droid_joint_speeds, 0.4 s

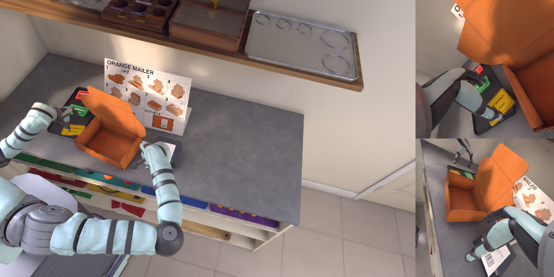R joints 40 75 -45 113 107 -57 10, 422 -229 1014, -13 12 -98, 67 74 0, 79, tips 12 -7 104, 18 85 106, 3 86 105. L joints 20 13 -21 122 44 -138 96, 429 166 979, 0 0 -100, -94 -34 0, 71, tips 12 2 105, 18 -81 105, 3 -81 105. Torso joints 340. Base. Camera 55 -614 1967, 51 17 -84, 45 -89 9

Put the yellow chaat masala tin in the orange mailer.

[0.00, 0.00, 0.00, 0.00, 0.00, 0.00, 0.00, 0.01, 0.000, 0.000, 0.000, 0.000, 0.000, 0.000, 0.000, 0.000, 0.000, -0.14, 0.26, -0.04, -0.13, -0.20, 0.47, -0.02, 0.11, 0.000, 0.000, 0.000, 0.000, 0.000, 0.000, 0.000, 0.000, 0.000, 0.000, 0.000, 0.000, 0.000]
